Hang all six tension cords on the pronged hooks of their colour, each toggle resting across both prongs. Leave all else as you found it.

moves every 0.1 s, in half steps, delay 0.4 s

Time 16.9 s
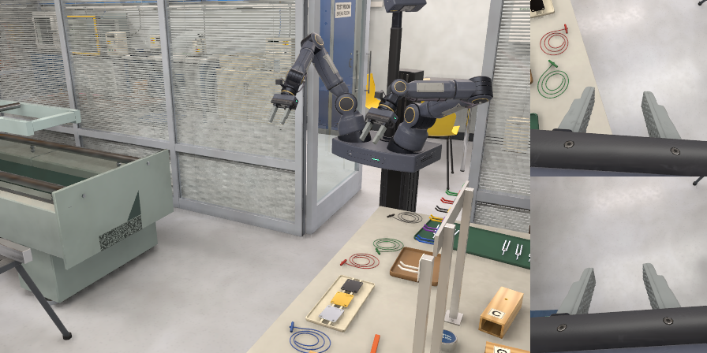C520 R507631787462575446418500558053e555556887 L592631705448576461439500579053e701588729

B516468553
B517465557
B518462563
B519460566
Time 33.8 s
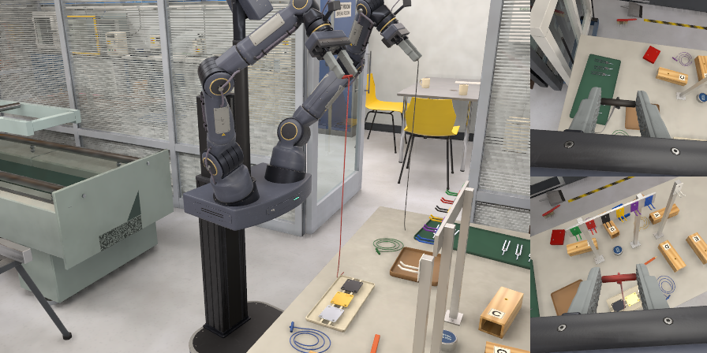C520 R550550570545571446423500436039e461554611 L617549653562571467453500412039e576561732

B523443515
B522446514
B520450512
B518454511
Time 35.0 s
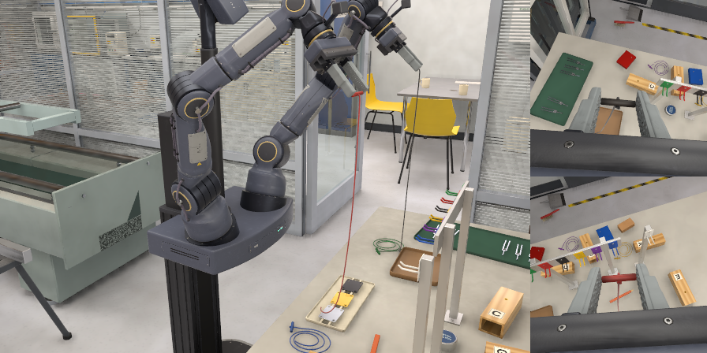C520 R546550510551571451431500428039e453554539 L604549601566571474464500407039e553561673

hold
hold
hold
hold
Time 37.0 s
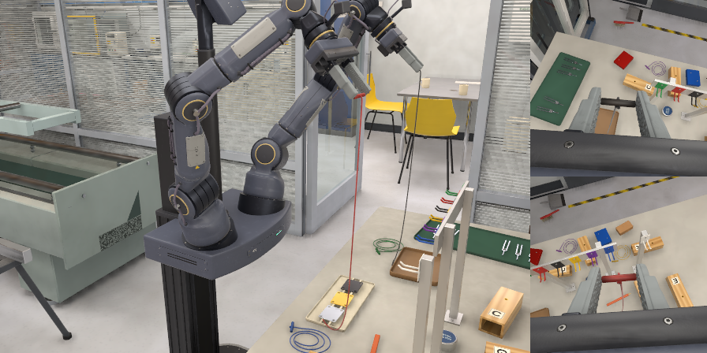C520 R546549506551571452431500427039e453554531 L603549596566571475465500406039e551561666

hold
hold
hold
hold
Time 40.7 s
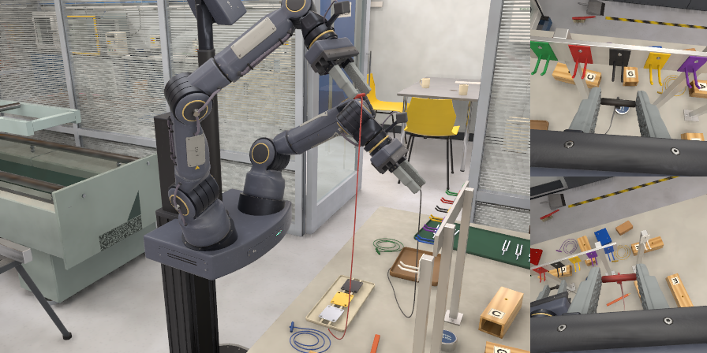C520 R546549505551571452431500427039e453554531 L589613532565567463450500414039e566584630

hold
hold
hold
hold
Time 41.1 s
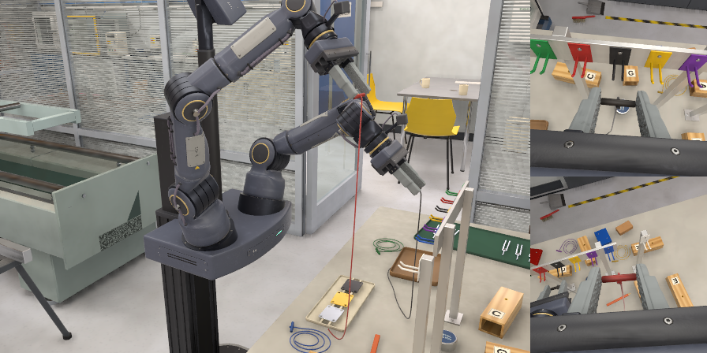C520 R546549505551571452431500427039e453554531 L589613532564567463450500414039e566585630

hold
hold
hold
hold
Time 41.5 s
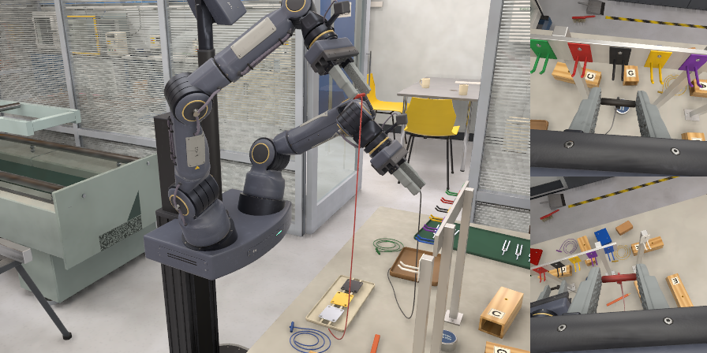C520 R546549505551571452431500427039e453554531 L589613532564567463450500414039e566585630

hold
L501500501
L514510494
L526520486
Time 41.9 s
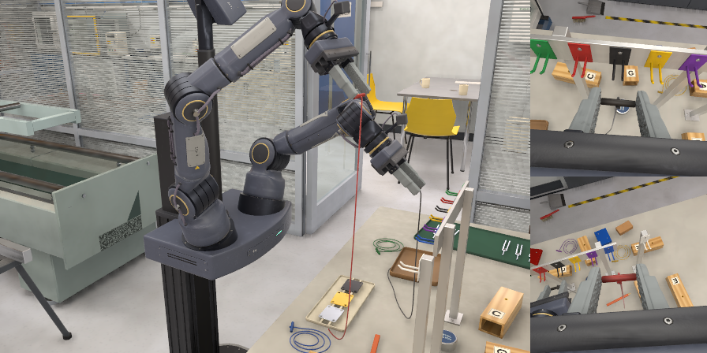C520 R546549505551571452431500427039e453554531 L589613532564567463450500414039e566585630

L533522482
L533518482
L530512482
L529506483
L528504485
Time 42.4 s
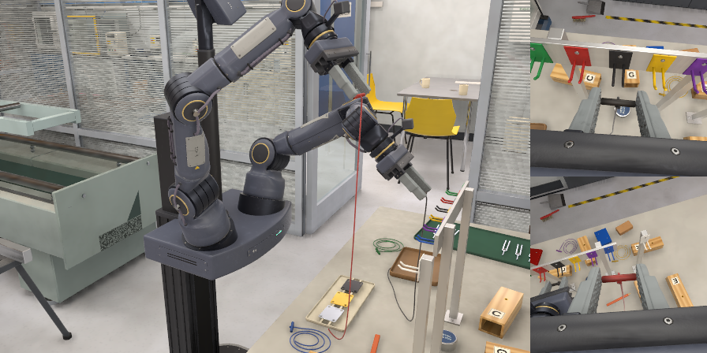C520 R546549505551571452431500427039e453554531 L593616530564567463450501414039e567587628

L525506488
L514510494
L504512498
hold
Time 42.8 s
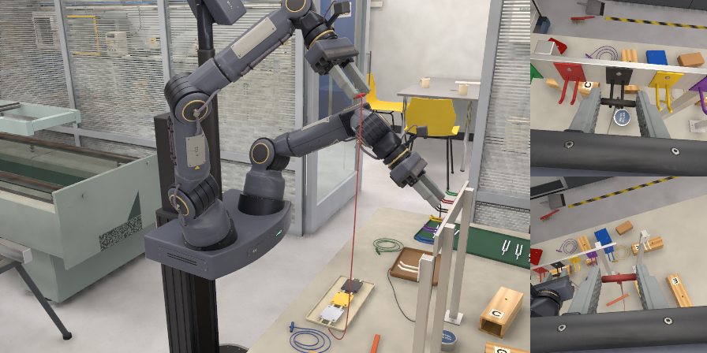C520 R546549505551571452431500427039e453554531 L601619525564567463450500414039e567590625

hold
hold
hold
L500498503
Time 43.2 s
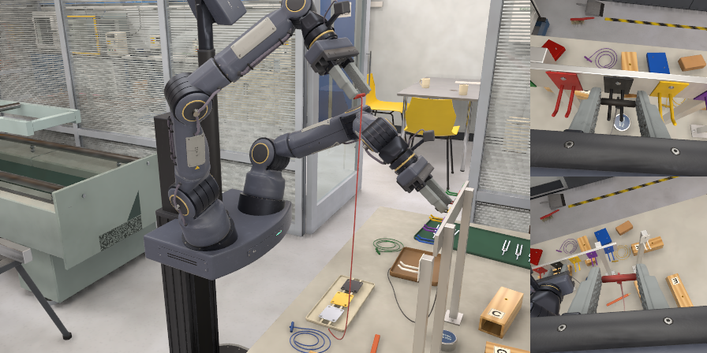C520 R546549505551571452431500427039e453554531 L603621523564567463449500414039e567592623

L502498504
hold
hold
L497498503
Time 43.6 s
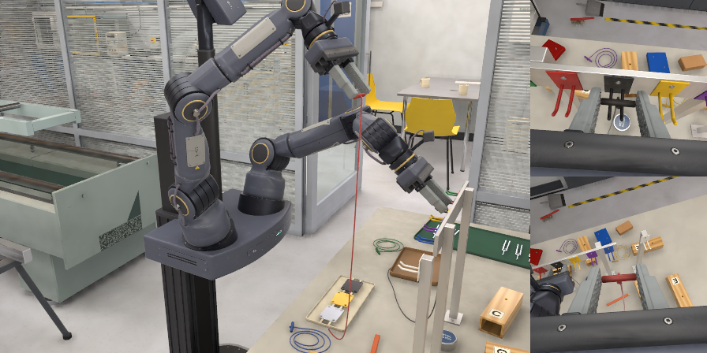C520 R546549505551571452431500427039e453554531 L603621523564567463449500414039e567592623

hold
hold
hold
hold
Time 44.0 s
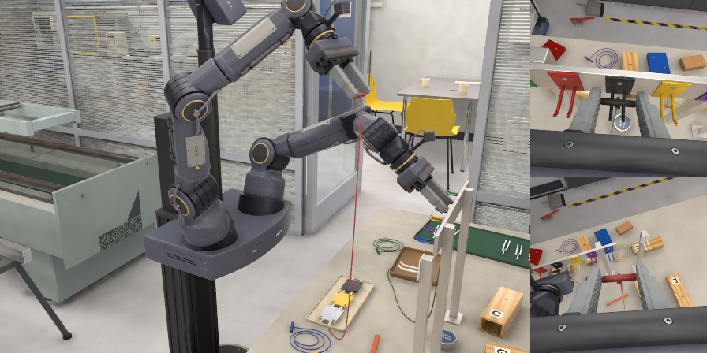C520 R546549505551571452431500427039e453554531 L604621524564567463449500414039e567592623

L499498501500500500510
hold
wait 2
L497496506
L489482509
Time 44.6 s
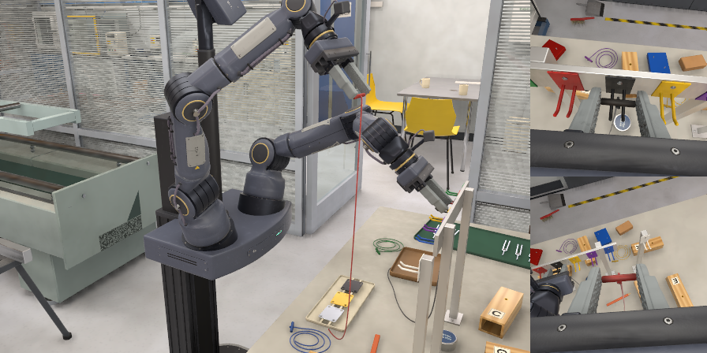C520 R546549505551571452431500427039e453554531 L604621524564567463450500414039e567592623

R500500506 L477466517
R515508519499498499500 L456456527e497478519
R534520534499494499500 L441454538e497472527
R553532549499492499500 L436454552499502501500e497466541
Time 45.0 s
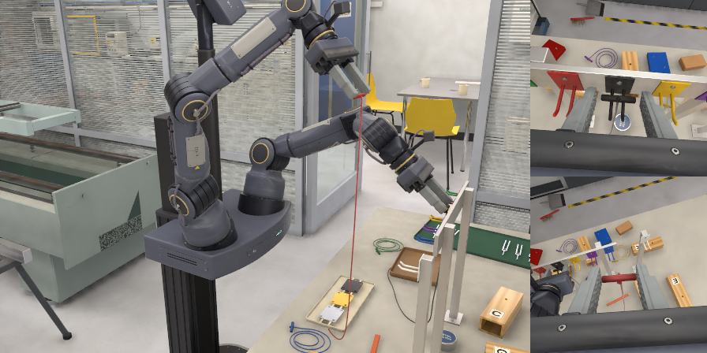C520 R546549505551571452431500427039e453554531 L603621524564567463450501414049e567591624

R565536557499492499500 L442462566500502503500
R569540564497490497500 L468488582503504503500
R572542566498490496500 L496512596503506503500
R571540565498490496500 L515528598503506506500e521502604
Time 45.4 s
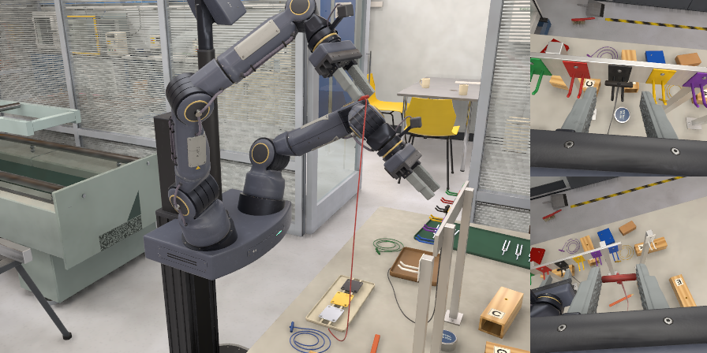C520 R550552509553570452433500426039e454554531 L595613529565567462449500414049e567587628

R571540565497490497500 L524532595503506506500e517510603
R569542564497490497500 L527536595503508506500e512514606
R568542562498490496500 L527536595504508504500e504516605
R568548559500490497500 L527536598504506504500e496516605
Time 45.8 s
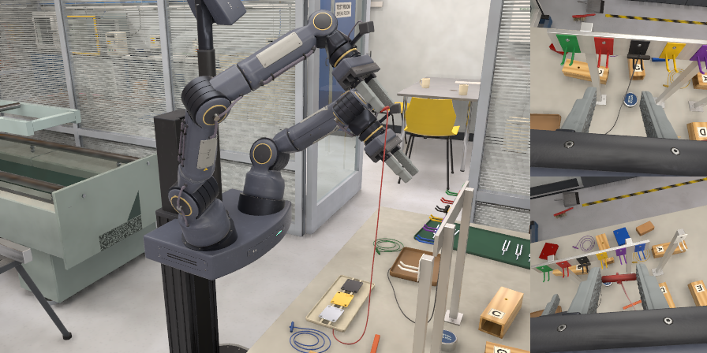C520 R565561522557569455438500422039e464556531 L588610546562568461447500415049e568581645

R560554553500490497500 L525534594503506506500e490520600
R553570543500492497500 L525534594504508504500e485526603
R542580531499494499500 L524534592503508503500e478530594
R529588516 L523532587503506503500e477532587
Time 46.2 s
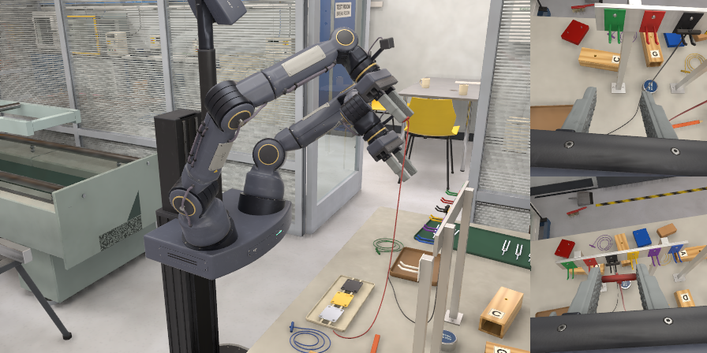C520 R581570536561567458444500417039e477560533 L593617567558571459442500418049e570583668

R517596505 L522532585503504506500e475534580
R510596498501500501500 L517526567503504503500
R506588497 L510516545501504501500
R501568493 L504508520501502501500
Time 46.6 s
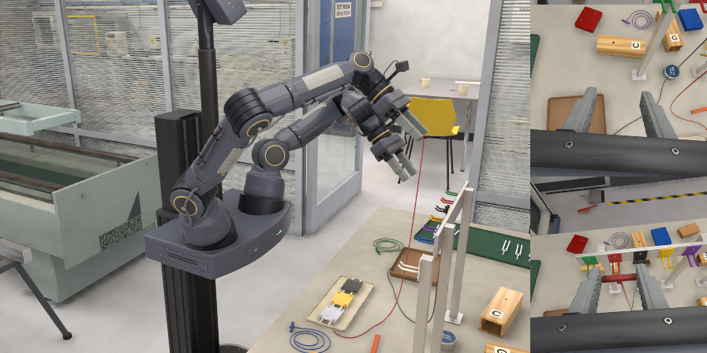C520 R593585545564566462449500414039e487565534 L599625587553573458438500422049e566588690

R500550494 L500502506
R497524497 L497498500
R497506500
hold
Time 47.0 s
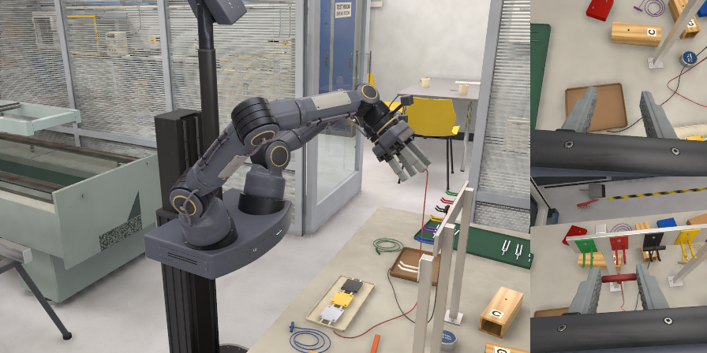C520 R597606546564567462449500414039e490569531 L603631602550575457435500424049e561594704

hold
hold
hold
R497498497 L497498497
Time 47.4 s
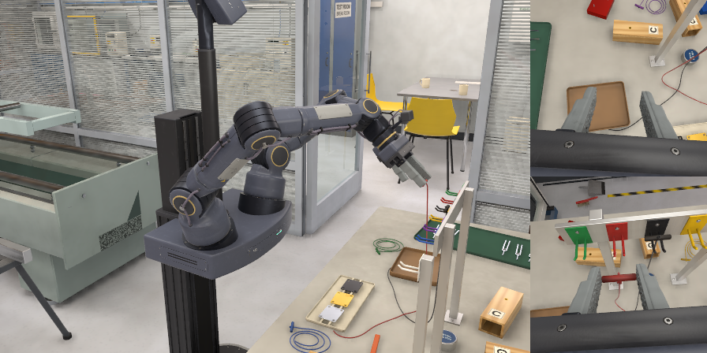C520 R597613546564567462449500414039e491570530 L604631603550575457435500424049e561595705

R496498496 L496498496
hold
hold
hold
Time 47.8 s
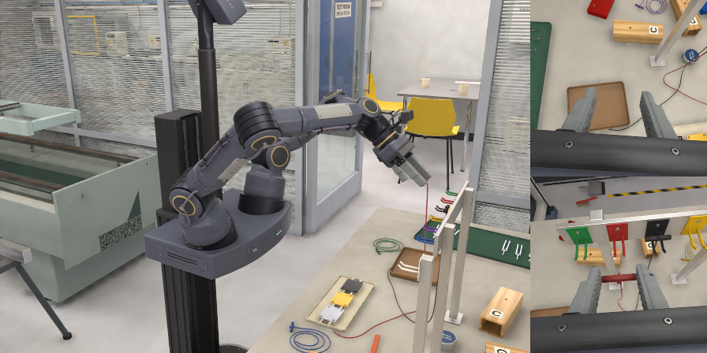C520 R597613546564567462449500414039e491570530 L604631603550575457435500424049e561595705

hold
hold
R511508491
R523520483
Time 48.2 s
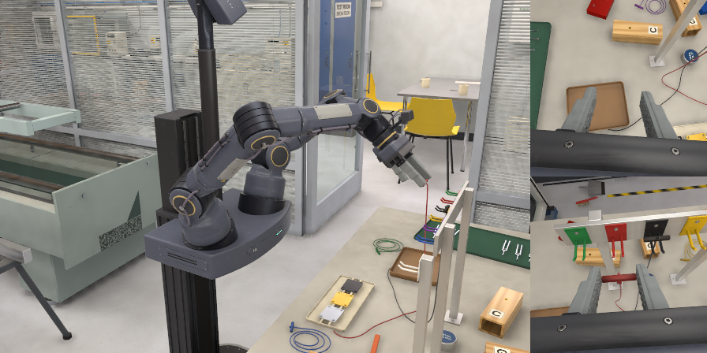C520 R597613545564567462449500414039e491570529 L604631603550575457435500424049e561594704

R530524479500498500500
R532520477
R530514479
R529508480
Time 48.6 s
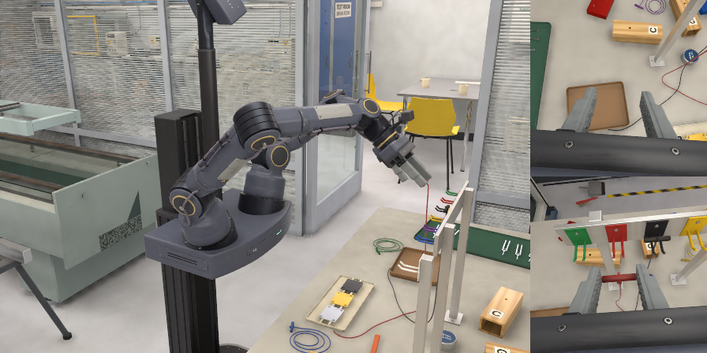C520 R598613544564567462449500414039e491571529 L603631603550575457435500424049e561594704

R526504483
R522506485
R511508491
R500510497
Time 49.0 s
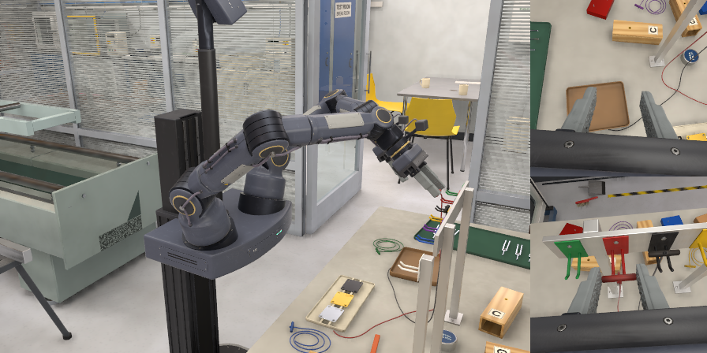C520 R607619539564567463450500413039e498577529 L604631603550575457435500424049e561594704

R496506499
hold
hold
hold
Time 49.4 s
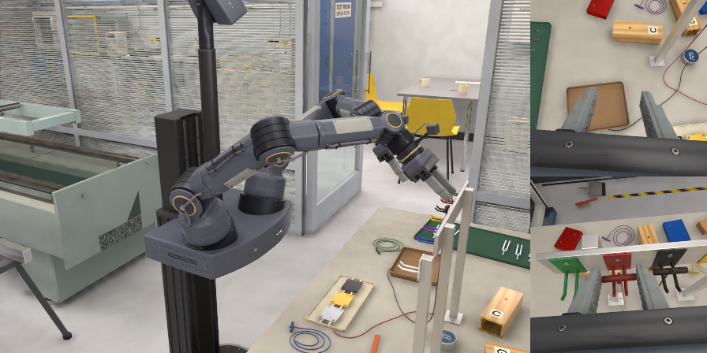C520 R611620537564567463450500413039e500579530 L604631603550575457435500424049e561594704

hold
hold
hold
hold
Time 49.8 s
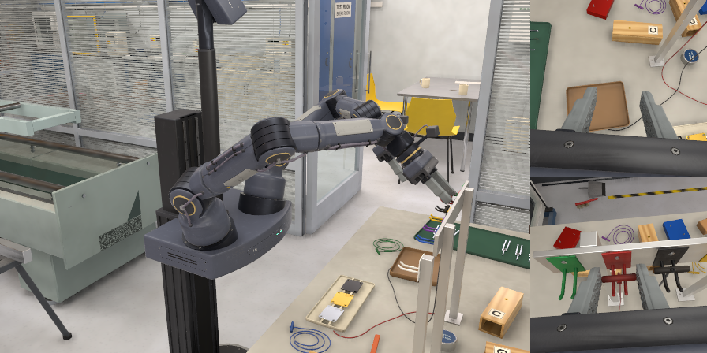C520 R611621537564567463450500413039e500579530 L604631603550575457435500424049e561594704

hold
hold
hold
hold
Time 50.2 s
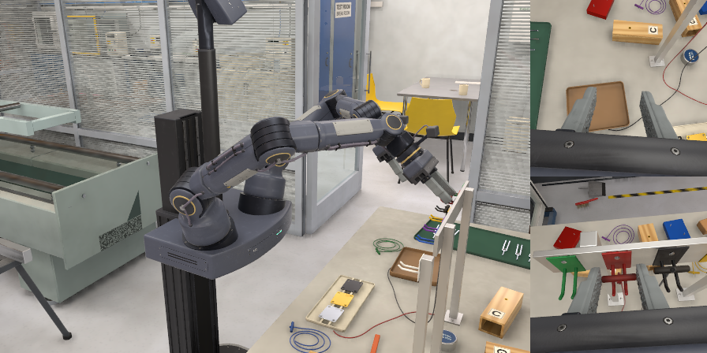C520 R611621537564567463450500413039e500579530 L604631603550575457435500424049e561594704

hold
hold
hold
R497498500500500500510
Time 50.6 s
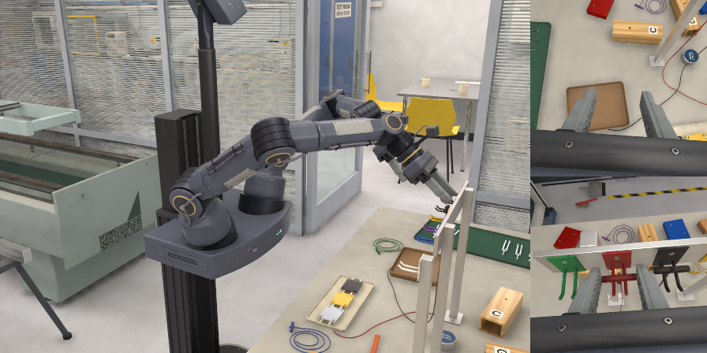C520 R611621537564567463450500413039e500579530 L604631603550575457435500424049e561594704

hold
hold
hold
R494494500
R485480505
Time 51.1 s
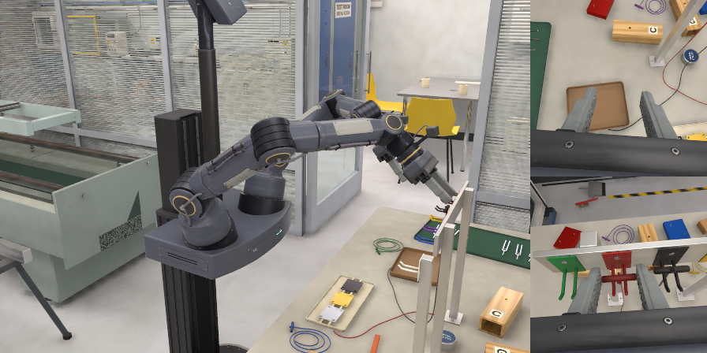C520 R611621537564567463450500413039e500579530 L604631603550575457435500424049e561594704

R471466514
R453456525e472476496
R438454532
R421456530501500501500
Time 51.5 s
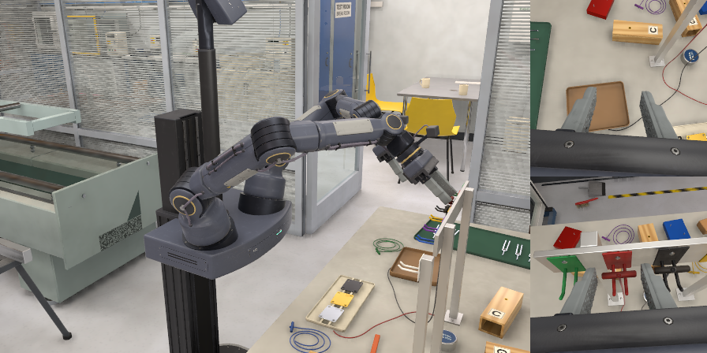C520 R611621537564567463450500413049e500579530 L604631603550575457435500424049e561594704

R410466518
R410490488503498503500
R416514458503496506500
R420528443503494506500
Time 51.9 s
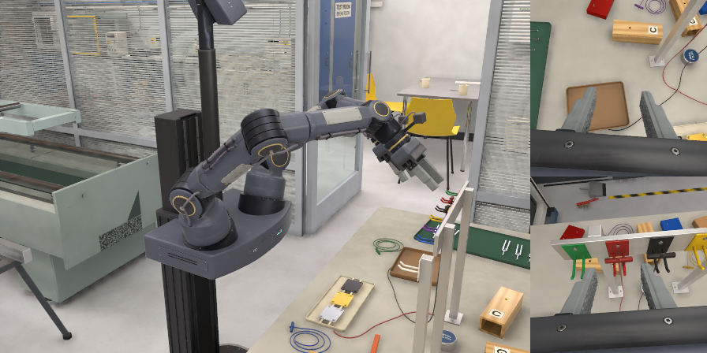C520 R602612542565567463450500413049e493573529 L604631603550575457435500424049e561595705

R424534438503494506500
R424536435503496506500
R426536435502496504500e419494482
R426536435502496504500
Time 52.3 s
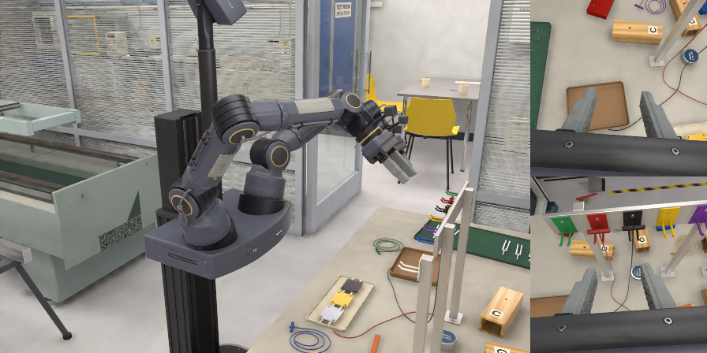C520 R581611539564569465452500412049e472564523 L604631603550575457435500424049e561595704

R426538435503496506500
R427536438503494506500
R427534438502494504500
R429534438502496504500
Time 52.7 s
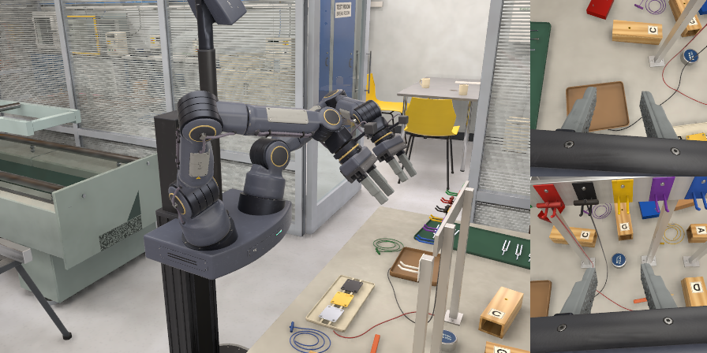C520 R568617527563571468455500411049e458563520 L604631603550575457435500424049e561595704

R438530446502496504500
R452522458502498504500
R466514472
R482506487
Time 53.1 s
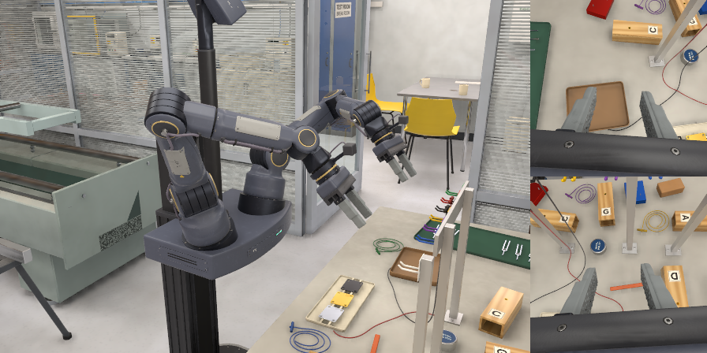C520 R552626512562573472458500409049e441560521 L603631603550575457435500424049e561595704

R494500497500498500500
hold
hold
B499499500
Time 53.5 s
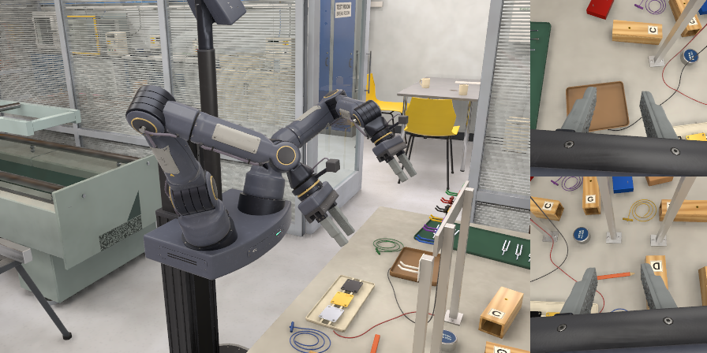C520 R541631503560575474460500408049e433560524 L603631602550575457435500424049e561595704

B497493500
B492483501
B486472502
B481463503
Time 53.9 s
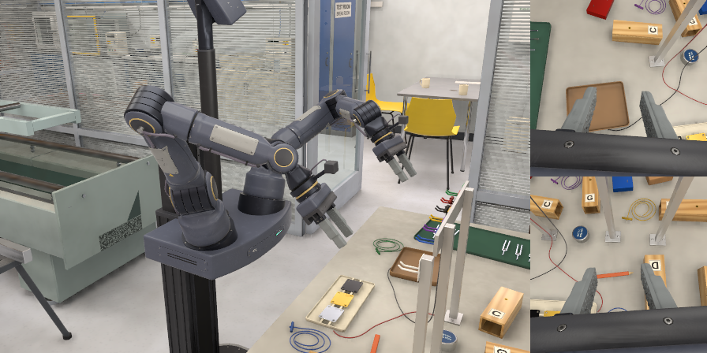C520 R541631503561575474461500408049e432560524 L603631602550575457435500424049e561595704

B478454503
B475449503
B473445503
B472443504
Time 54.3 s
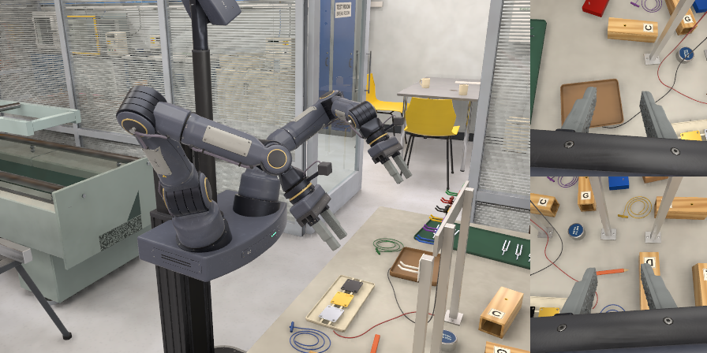C520 R535631499560575474461500408049e426560520 L597632599550576457435500424049e554594701

B472441504
R496500499 B473444503
B475450503
B477455503
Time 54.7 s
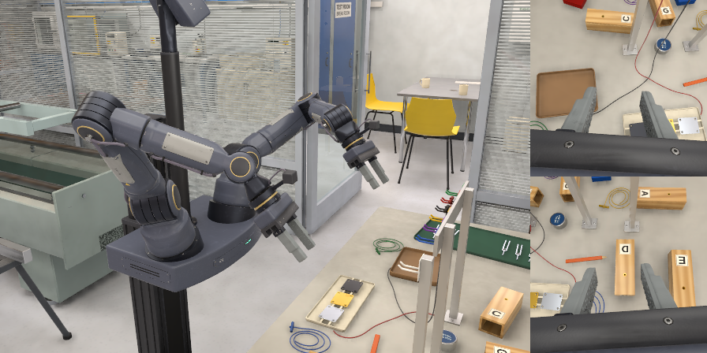C520 R513631485561575475462500408049e401560503 L574631586550575458436500423049e527595685

B482463502
B487472502
B492483501
hold
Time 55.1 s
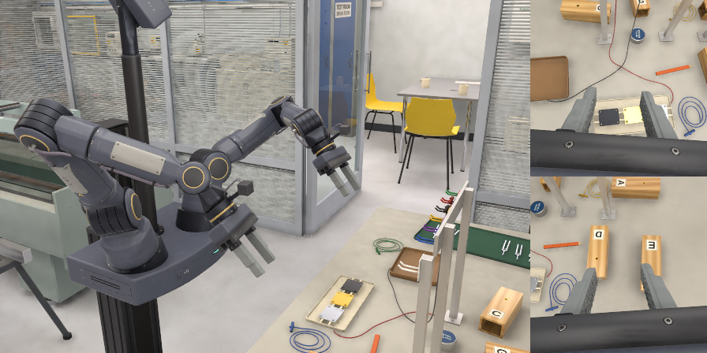C520 R494631473561575476463500407049e385560491 L554631574551575459437500423049e510595675

hold
hold
hold
hold
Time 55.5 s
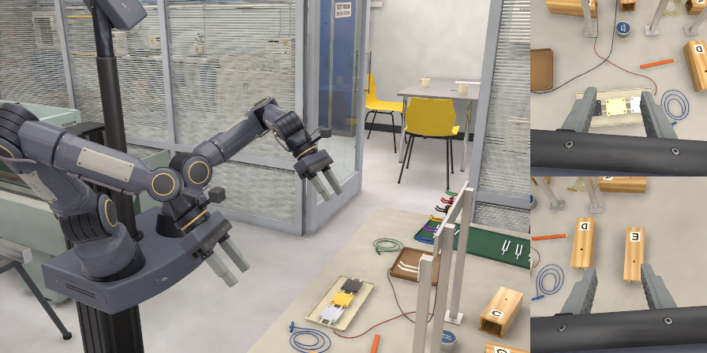C520 R482631465561575476463500407049e374560483 L542631567551575459437500422049e497595668

hold
hold
R499502504500500500504 L502502504500498500504
R504518520500498500500 L509518519500494500500
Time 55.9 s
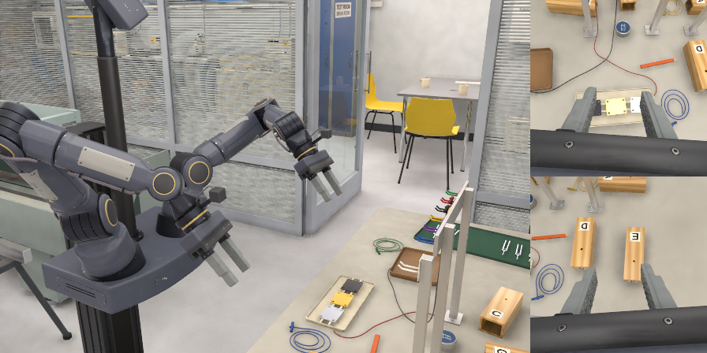C520 R483631466561575476463500407049e373560484 L543631567551575459437500422049e497595668

R510536539500496500500 L521536539500488500500
R515552560501494501500 L534554558500480500500
R519564571501494501500 L541566570500476500500e486530533
R520570576499494501500 L543572577500474500500e487538535
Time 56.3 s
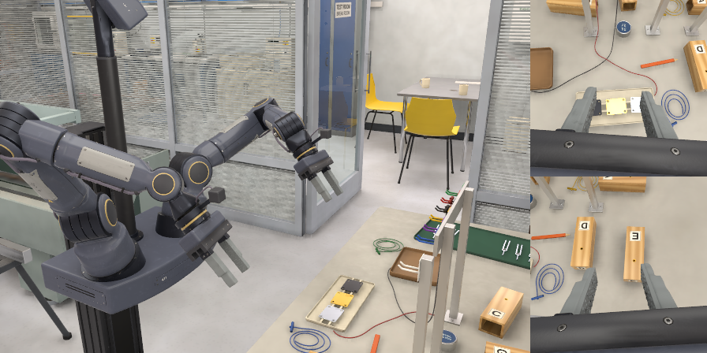C520 R483632466561575476463500407049e373560484 L543632568551575459438500422049e497595668

R522570577499492501500 L543570575500474500500e489536530
R522572577501492501500 L544572576500474500500e490536526
R522570574501494501500 L543572575500476500500e491538522
R520572578501494501500 L543572577500474500500e492542520
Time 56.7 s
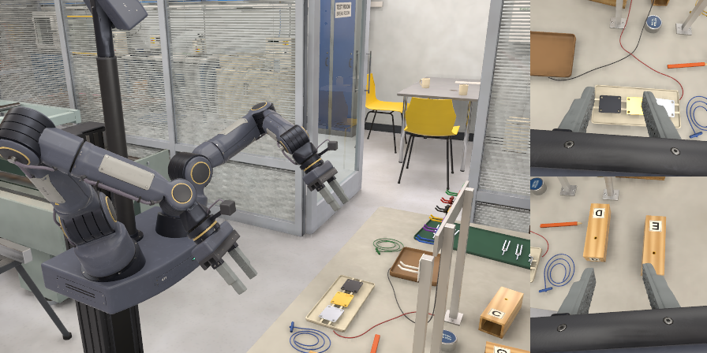C520 R487645480561576479468500405053e382562480 L551645581557576468451500413053e494599674

R520570576501494501500 L541570576500474500500e494546519
R520574578501492501500 L543572577500474500500e496544513
R522570577500492500500 L541570573501476499500e498546511
R520570576500492500500 L540570575503474500500e499550510
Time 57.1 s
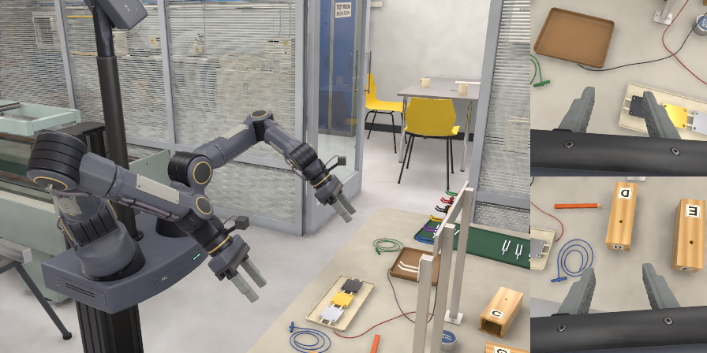C520 R492661496561577482473500404053e399571471 L561661598562576479468500405053e492607680

R519572577500492503500 L540572578501474501500
R519570574500494503500 L540570575500474500500
R517564567500494500500 L537562566500476500500
R514552553500494500500 L529550554501482499500
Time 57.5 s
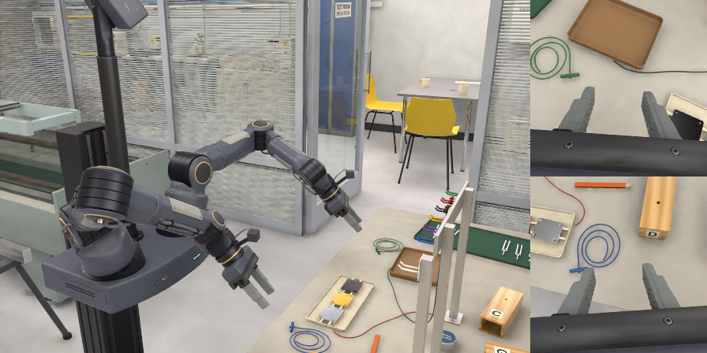C520 R497677513562578486478500402053e420587467 L571677614565576491487500401053e491617684

R509534538501496501500 L520534537501488499500e503530497
R502516518 L506516520500492500500e503520497
R499502504 L500502506
R497498500
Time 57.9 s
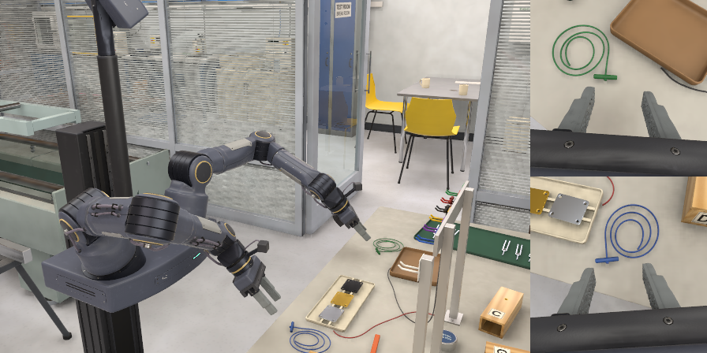C520 R502692529561579489483500401053e440603473 L580692630564577503505500400053e491627684

hold
hold
hold
R511512497 L511510500500502500500
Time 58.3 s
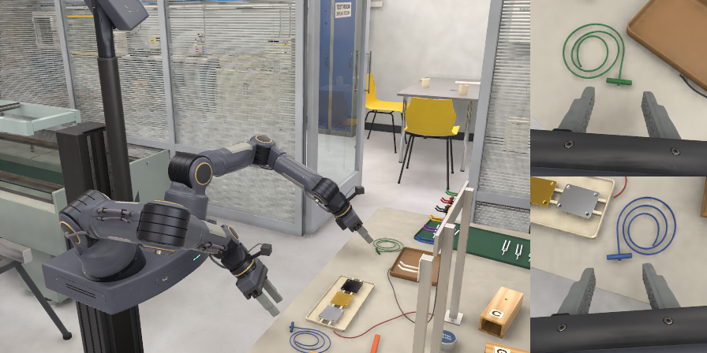C520 R503695533561579490484500401053e444608476 L582696634564576507510500401053e491631684

R525528493 L527526500500504500500
R534536493 L534534501
R534538493 L533534503501504499500
R527534495 L526532502
R518528495 L518528501
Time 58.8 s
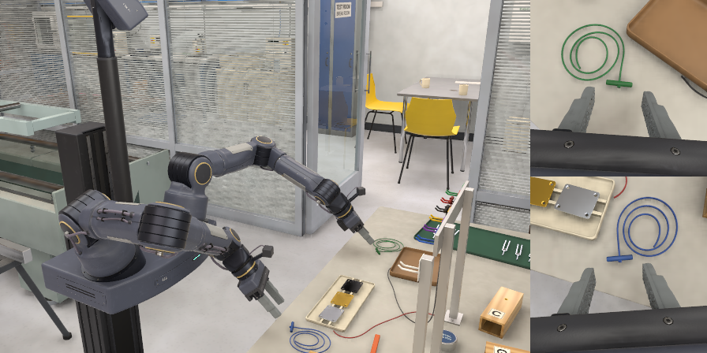C520 R506699532560579490484500401053e446610476 L585699634564577506509500400053e492633683

R511524497 L511522500
R504518498 L506516500
R500508500
L499500499
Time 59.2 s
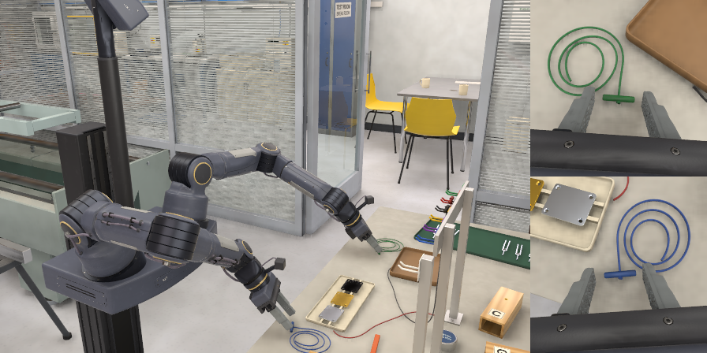C520 R512706531560579490484500401053e448615478 L591706635565576505507501400053e495637680

hold
hold
hold
R499500499
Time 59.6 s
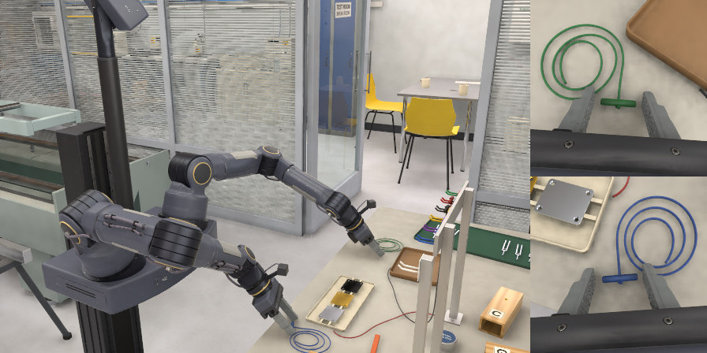C520 R513709531561579490484500401053e449619478 L592709635565576505507500400053e496639678

hold
R500500500
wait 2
R499500499500500500460 L497500500500500500460
R499500499499500499460 L497500500500500500460
R499500499499500499460 L497500500500500500460
hold
R500500497500500500460 L499500499500500500460
R499500499500500500490 L499500499500500500490
R499486499500500500490 L499486499500500500490
